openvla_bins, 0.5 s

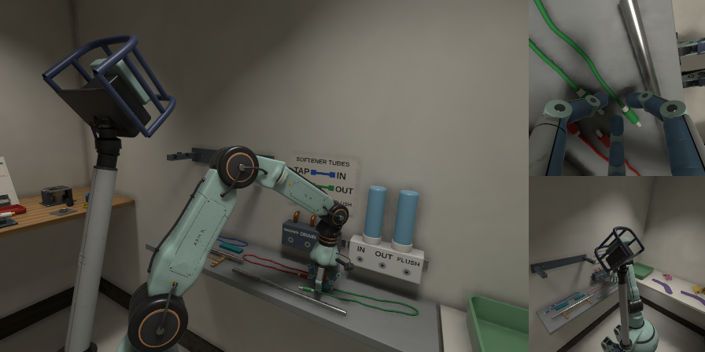R 183 355 847, -10 97 22, -99 -7 -12, 26, tips 0 -21 147, 18 11 146, -18 11 146. Base. Camera 542, 4 -98 -19

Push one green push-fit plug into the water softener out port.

120 140 136 138 126 130 24 128 130 128 126 127 128 130 127 128 128 128 128
